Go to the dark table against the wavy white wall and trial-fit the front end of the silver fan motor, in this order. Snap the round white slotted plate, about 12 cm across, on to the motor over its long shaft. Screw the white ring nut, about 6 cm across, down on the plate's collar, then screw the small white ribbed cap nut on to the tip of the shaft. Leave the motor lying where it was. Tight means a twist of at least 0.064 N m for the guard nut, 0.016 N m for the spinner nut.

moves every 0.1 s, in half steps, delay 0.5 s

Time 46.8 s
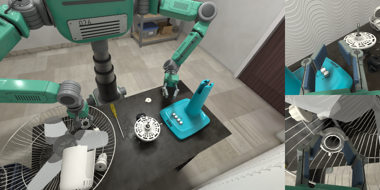C548 R438647337501600500400501492042e354576331 L542621362486506401401500514025e591560462

R575432490498460501500
R581448490498460501500
R588460489500462500500
R590476489500466500500
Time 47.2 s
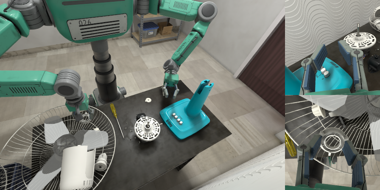C548 R445632335501600500402501478042e362570328 L542621362486506401401500514025e591560462

R590488489499468498500
R590498489497468499500e594508513
R590502489497470499500e592508518
R590506491499470498500
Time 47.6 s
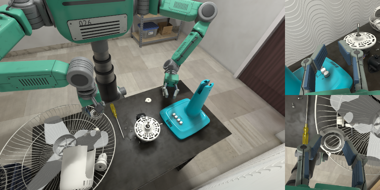C548 R461619333500600500413500451042e379564327 L543621362486506401401500514025e591560462

R588506489499470498500
R588506489497470499500
R590506489497472499500
R590506489497472499500
